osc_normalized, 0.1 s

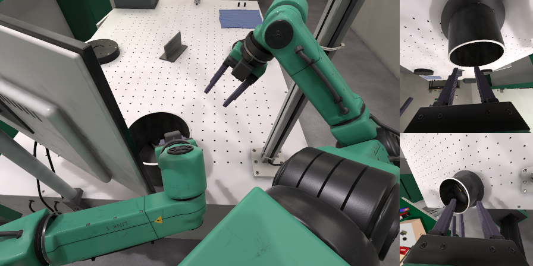R 374 -360 310, 39 26 -88, -81 -36 -46, 50. L 386 -208 235, 67 -33 -67, 44 90 -1, 38. Camera 108 -53 663, 46 -42 -78, -67 -74 0

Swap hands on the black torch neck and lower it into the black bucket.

[0.000, 0.000, 0.000, 0.000, 0.000, 0.000, -0.24, 0.019, -0.021, 0.093, -0.023, -0.011, 0.007, 0.05]
